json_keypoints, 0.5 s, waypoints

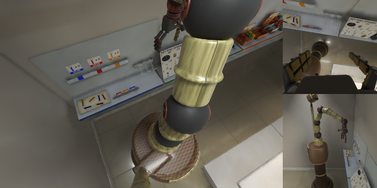R 413 -338 597, 0 0 -100, 0 -100 0, 132. Base. Camera 26 149 1145, 36 -27 -89, -61 -79 0
{"arm": {"points": [413.6, -338.3, 716.5, 413.5, -262.2, 596.6, 413.4, -414.1, 596.4]}, "base": [0.0, 0.0, 0.000]}

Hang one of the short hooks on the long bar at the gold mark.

{"arm": {"points": [413.2, -338.2, 592.1, 412.9, -262.0, 472.3, 412.9, -414.0, 472.0]}}
